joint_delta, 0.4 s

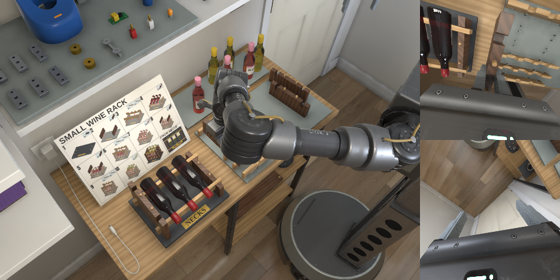R joints 141 54 -141 119 -71 21 -172, 431 -420 291, 0 0 -100, 68 74 0, 110. L joints 110 44 -122 103 -69 10 -43, 515 353 183, 0 -1 -100, -18 -98 1, 18. Torso joints 875. Base. Camera 135 903 1216, 34 -42 -84, -78 -62 0

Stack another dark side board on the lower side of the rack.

R501500500499499501499500 L513558451421508516363482 B500500500
